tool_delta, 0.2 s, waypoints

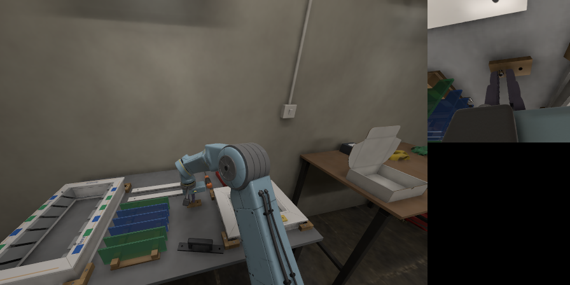R -116 526 516, -1 100 1, 96 1 28, 12. Camera 557, 0 40 92, 100 0 0

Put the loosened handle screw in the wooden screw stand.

R500500500500500500510
